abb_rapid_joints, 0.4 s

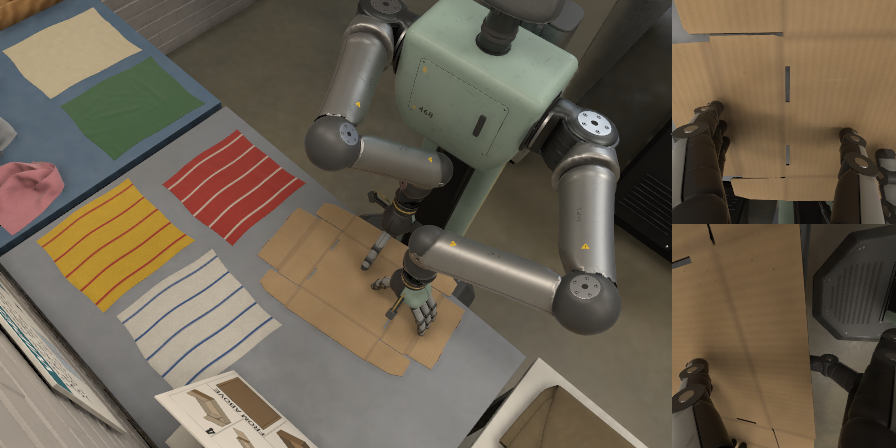R joints 96 -17 -124 130 -72 -27 56, 270 1 -12, 27 0 -96, -96 0 -27, 99, tips 0 -94 133, 23 103 129, 0 23 130, -23 103 129. L joints 98 29 -119 125 -65 -8 -88, 382 125 18, 0 0 -100, -1 -100 0, 126, tips 0 76 145, 23 -74 146, 0 -74 147, -23 -74 147. Torso joints 705. Base. Camera 917 223 1202, -44 -25 -86, -61 78 8
T_ROB_R: MoveAbsJ [95.9,-16.7,-123.9,130.4,-71.8,-27.4,55.6], vmax, fine, tool0;
T_ROB_R: g_MoveTo 99.4;
T_ROB_R: Set_thumb [0.0,-94.2,133.5];
T_ROB_R: Set_index [23.0,102.5,129.3];
T_ROB_R: Set_middle [0.0,22.8,130.3];
T_ROB_R: Set_ring [-23.0,102.5,129.3];
T_ROB_L: MoveAbsJ [98.2,28.7,-119.0,124.9,-65.3,-8.2,-88.1], vmax, fine, tool0;
T_ROB_L: g_MoveTo 126.1;
T_ROB_L: Set_thumb [0.0,75.7,145.3];
T_ROB_L: Set_index [23.0,-74.4,146.4];
T_ROB_L: Set_middle [0.0,-74.0,146.6];
T_ROB_L: Set_ring [-23.0,-73.5,146.7];
Set_torso [705.2];
Set_base [0.0,0.0,0.0];

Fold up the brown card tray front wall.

T_ROB_R: g_MoveTo 99.0;
T_ROB_R: Set_thumb [0.0,-94.1,133.4];
T_ROB_R: Set_index [23.0,102.8,129.2];
T_ROB_R: Set_middle [0.0,22.1,130.3];
T_ROB_R: Set_ring [-23.0,102.8,129.2];
T_ROB_L: MoveAbsJ [97.8,28.8,-119.3,125.8,-65.1,-9.0,-87.9], vmax, fine, tool0;
T_ROB_L: Set_thumb [0.0,74.0,145.4];
T_ROB_L: Set_index [23.0,-72.3,147.0];
T_ROB_L: Set_middle [0.0,-72.8,146.7];
T_ROB_L: Set_ring [-23.0,-73.4,147.7];
